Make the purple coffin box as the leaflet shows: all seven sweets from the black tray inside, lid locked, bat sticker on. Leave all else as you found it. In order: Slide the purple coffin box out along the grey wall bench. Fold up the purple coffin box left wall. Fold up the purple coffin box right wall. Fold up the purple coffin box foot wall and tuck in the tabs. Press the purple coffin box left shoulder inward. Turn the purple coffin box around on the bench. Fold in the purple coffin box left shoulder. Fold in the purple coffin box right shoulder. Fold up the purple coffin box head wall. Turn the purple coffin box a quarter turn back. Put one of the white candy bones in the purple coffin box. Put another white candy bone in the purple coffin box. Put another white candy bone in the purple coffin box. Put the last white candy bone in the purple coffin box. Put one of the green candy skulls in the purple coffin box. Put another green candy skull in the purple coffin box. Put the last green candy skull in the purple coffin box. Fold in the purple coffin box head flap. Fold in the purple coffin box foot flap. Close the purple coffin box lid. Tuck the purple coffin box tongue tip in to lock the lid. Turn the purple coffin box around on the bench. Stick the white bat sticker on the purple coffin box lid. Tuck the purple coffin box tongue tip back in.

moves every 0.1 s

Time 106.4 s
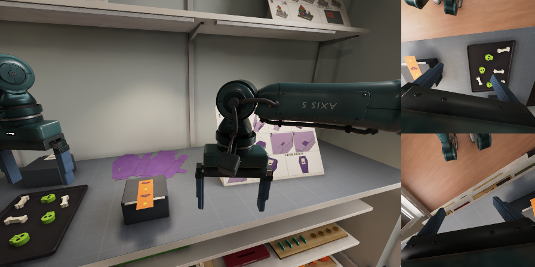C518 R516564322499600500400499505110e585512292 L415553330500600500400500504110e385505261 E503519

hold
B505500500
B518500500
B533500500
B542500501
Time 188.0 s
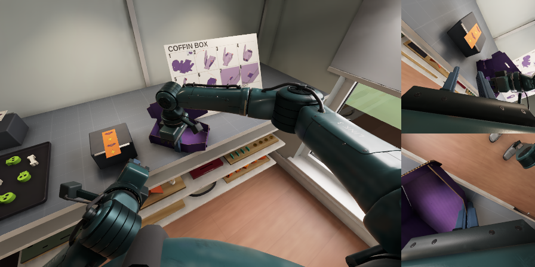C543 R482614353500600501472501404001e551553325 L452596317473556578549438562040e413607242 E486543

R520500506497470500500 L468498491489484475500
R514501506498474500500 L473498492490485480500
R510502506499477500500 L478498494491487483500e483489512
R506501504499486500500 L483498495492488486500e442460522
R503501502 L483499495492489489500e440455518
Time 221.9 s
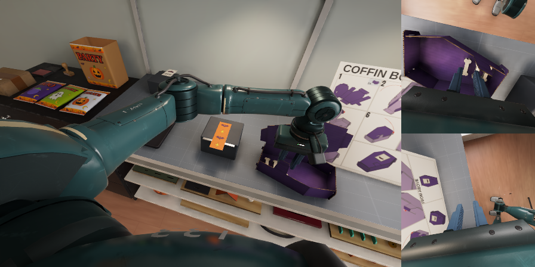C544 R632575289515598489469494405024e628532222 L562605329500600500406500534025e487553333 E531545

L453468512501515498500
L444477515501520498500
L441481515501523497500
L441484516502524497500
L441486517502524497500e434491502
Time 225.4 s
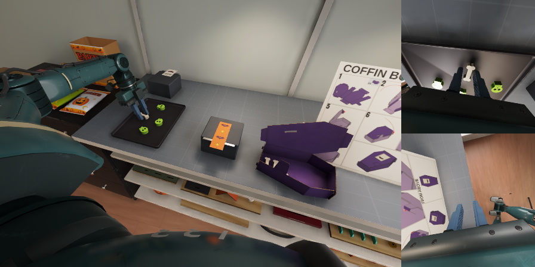C544 R632574289515598489469494405024e628531222 L440614391522597490543500590025e408549326 E531545

L500501500500500500493
hold
L500501500500500500493
hold
L500501500500500500495
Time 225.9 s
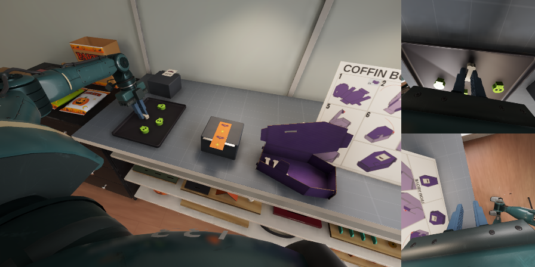C544 R632574289515598489469494405024e628532222 L440614391522597490543500590009e408549326 E531545

hold
L500501500500500500497
hold
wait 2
L509480491
L520460479500499500500
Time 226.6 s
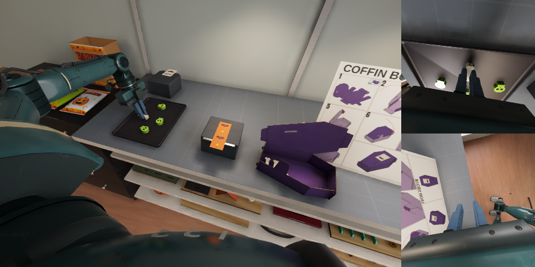C544 R632574289515598488469494405024e628531221 L441611390522597489543500590008e407548325 E531545

L530458467500492500500
L538470458500485500500
L542477454499480499500
L543478454499477499500
L543478454499476499500
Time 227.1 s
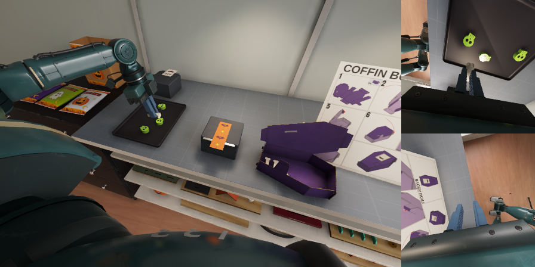C544 R632574289515598488469494405024e628531222 L461595369523597496517500599008e397542317 E531545

L545479455499476499500
L549484459499476499500e508498510
L554490463499477499500
L557495468499477499500
L559498471499476499500
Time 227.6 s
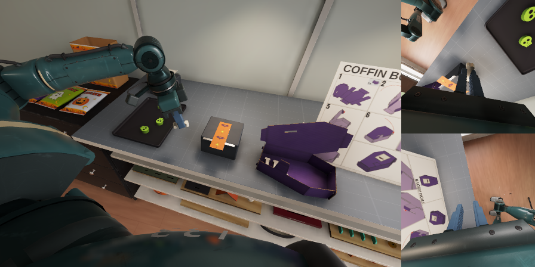C544 R632574289515598488469494405024e628532222 L485588350523597506478500598008e405543324 E531545

L559499473499476499500
L559500473499477499500e559506532
L559500474499477499500
L559500475499476500500
L561503480499476500500
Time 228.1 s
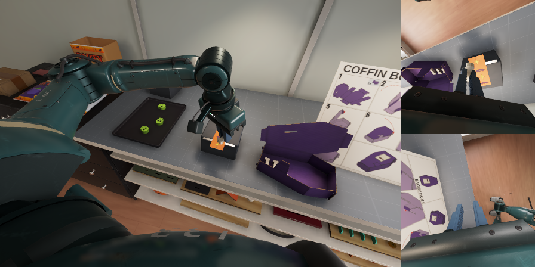C544 R632574289515598488469494405024e628532222 L520588335518597515435500576008e438547339 E531545

L562506486500476499500
L563509492500476499500
L564511498500477499500e569503492
L564512501500479499500e566500486
L564513501500481499500
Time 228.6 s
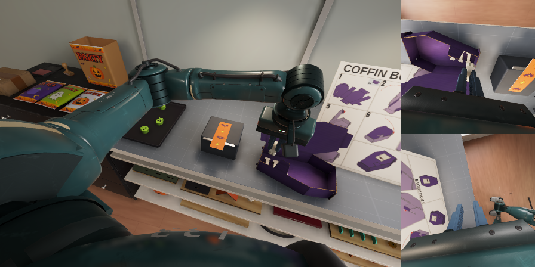C544 R632574289515598488469494405024e628531222 L554593332510597522409499543008e477549338 E531545

L559520500500489499500
L549526501500496499500
L528519502
L510507502
hold
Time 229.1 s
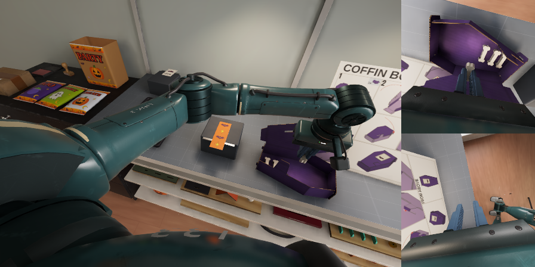C544 R632574289515598489469494405024e628531222 L574601332508597523405500533008e496552328 E531545

hold
hold
L499506501
L499513501
L500523501
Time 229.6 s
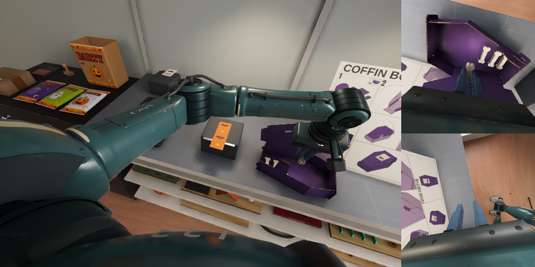C544 R632574289515598489469494405024e628531222 L574604332508597523406500533008e495553328 E531545

L500529500
L500525499
L500515500500500500510e501505498
L500506500e501498500
Le501499500
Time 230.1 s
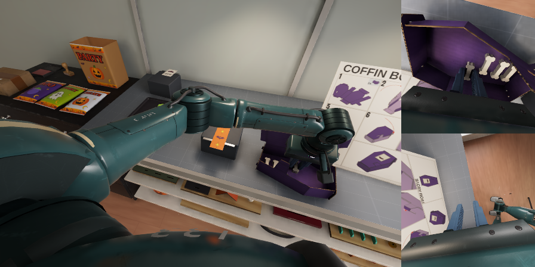C544 R632574289515598489469494405024e628531222 L574614332508597523406500533018e496558327 E531545

L500500500
hold
hold
hold
L495475501500500500524
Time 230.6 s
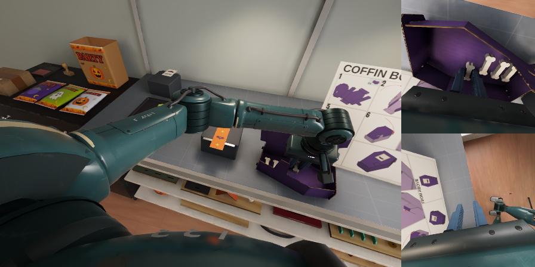C544 R632574289515598489469494405024e628532222 L574614332508597523406500533018e495558327 E531545

L487453503
L469454505499499500500e473479520
L452468508497499501500e459486523
L442477510496499502500e449492522
L440481510496499502500e446494518
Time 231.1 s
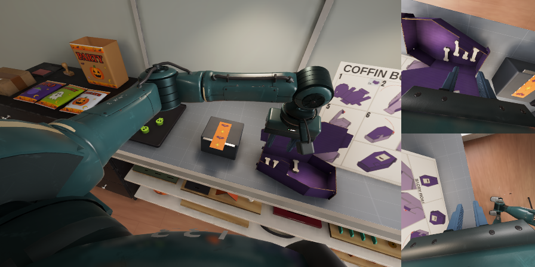C544 R632574289515598489469494405024e628531222 L553594336507598519405501532042e479550337 E531545

L439484512496499502500
L440487515496499502500
L440492518496499502500
L440497522496499502500
L441500525496499502500
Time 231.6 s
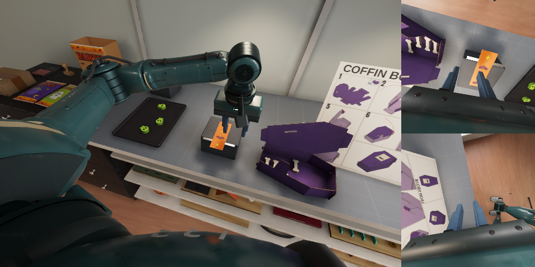C544 R632574289515598489469494405024e628532222 L521589345505599513405501530042e448549341 E531545

L441500526497499502500e446494491
L442500525497499502500e447493487
L443501526496499502500e451495484
L445503529496499502500e458496483
L447506531497499502500e464496483
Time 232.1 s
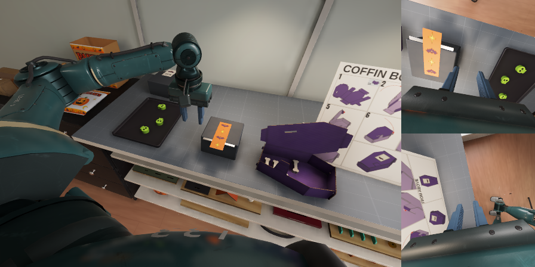C544 R632575289515598489469494405024e628532222 L490590359503600506404501529042e421547333 E531545

L449509534497499502500e472496485
L450512536497499502500
L452513538497499502500
L454515537497499502500
L460523533
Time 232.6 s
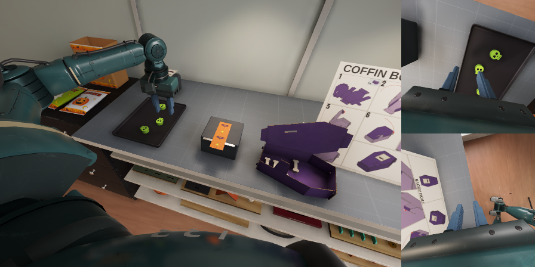C544 R632574289515598489469494405024e628532222 L464597378500600500404500527042e410546327 E531545

L467530526
L482522515
L494508506
hold
hold
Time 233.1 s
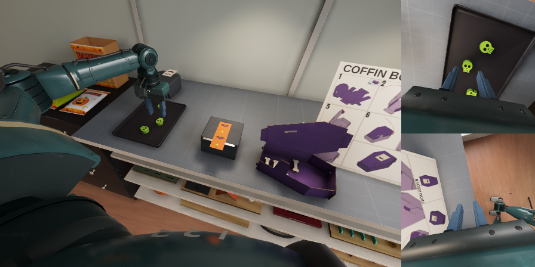C544 R632574289515598489469494405024e628532222 L457604383500600500404500527042e409548326 E531545

hold
hold
L501512500
L501523501
L501525500
L501519500
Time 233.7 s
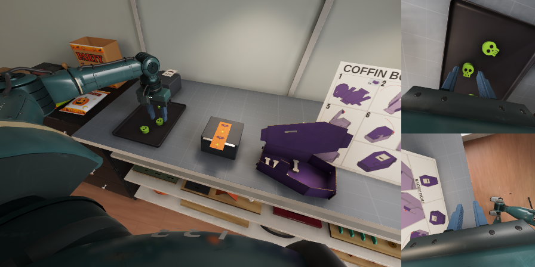C544 R632574289515598488469494405024e628532221 L458611383499600500404500527042e410550326 E531545

L500511500
hold
hold
L500499500500500499493
hold
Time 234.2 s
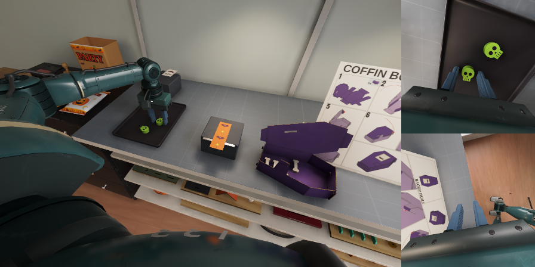C544 R632574289515598489469494405024e628532222 L458614383500600500404500527040e410550326 E531545

hold
L500500500500500500493
hold
L500500500500500500493
hold
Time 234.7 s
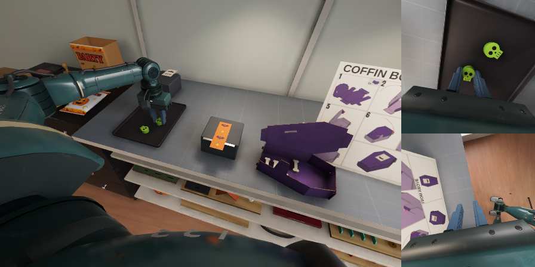C544 R632574289515598489469494405024e628532222 L458614383500600500404500527026e410550326 E531545

hold
hold
L500500500500500500493
L500500500500500500504
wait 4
L500474501
L502448500500500501500e498484501
L509439495500501501500
L520448488500503501500
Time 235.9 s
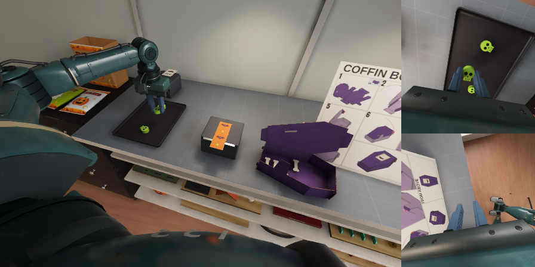C544 R632574289515598489469494405024e628531222 L459597383500600500404500528026e409545327 E531545

L536467480500504500500
L548486473499505500500
L555497469499505500500
L556500468499505500500e528502515
L556500469500505499500
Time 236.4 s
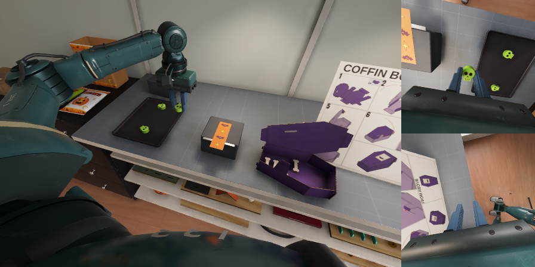C544 R632574289515598488469494405024e628531222 L484588369499600500407499536026e420545333 E531545

L556500469500504499500
L555500469499504499500
L555500469499505500500
L555500469500505500500e545501510
L555500470500505499500
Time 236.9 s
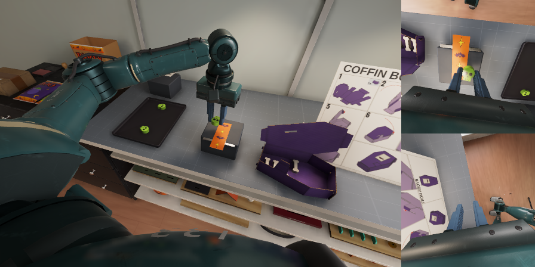C544 R632574289515598488469494405024e628532222 L514588353499600500410499544026e442547340 E531545

L555500470500505499500
L556500469500505500500
L556500469500505500500
L555500470500504499500
L555500470500504499500e553495488
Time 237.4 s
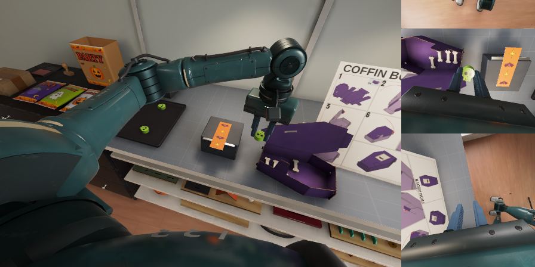C544 R632574289515598488469494405024e628531222 L544588337499600500414499551026e472548339 E531545

L555500470500505499500
L555502469500505499500
L551509471500504499500
L538528480
L522543489
